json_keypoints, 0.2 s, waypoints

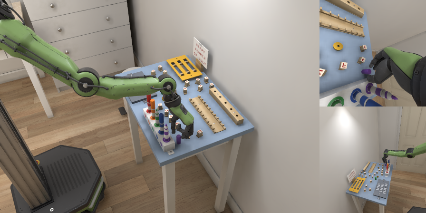R 531 -530 60, -33 0 -94, 60 -77 -21, 26, tips 15 26 125, 24 67 126, 7 67 126, -10 40 66. Base. Camera 102 -1155 927, 35 64 -69, 85 -52 -4
{"arm": {"points": [570.3, -530.1, 173.8, 517.0, -512.3, 65.3, 544.6, -547.5, 55.6], "thumb": [15.0, 26.3, 124.6], "index": [23.9, 66.9, 126.0], "middle": [6.6, 67.3, 125.7], "ring": [-9.9, 40.4, 66.0]}, "base": [0.0, 0.0, 0.000]}

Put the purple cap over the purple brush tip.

{"arm": {"points": [570.3, -527.9, 155.8, 524.4, -522.6, 44.6, 537.2, -537.3, 40.4], "thumb": [15.1, 34.9, 124.6], "index": [23.9, 54.5, 126.1], "middle": [6.6, 57.4, 125.8], "ring": [-9.9, 40.4, 66.1]}, "base": [0.3, 0.0, 0.001]}
